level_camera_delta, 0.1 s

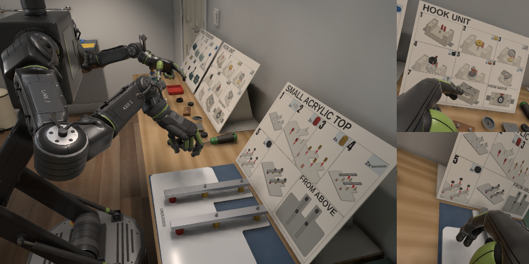R -39 461 751, 4 100 8, 97 -2 -23, 37, tips 15 21 124, 24 72 125, 6 73 125, -10 40 66, -21 39 60. L -117 396 1239, 35 58 -73, -90 -1 -44, 96, tips 15 12 123, 24 -105 124, 6 -106 125, -10 -40 66, -21 -39 60. Base. Camera 544, 0 47 88, 100 0 0

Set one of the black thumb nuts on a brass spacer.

R493500517499481500499t500500500i500500500m500500500r500500500l500500500 L500500500t500500500i499500500r500500500l500500500 B500500500
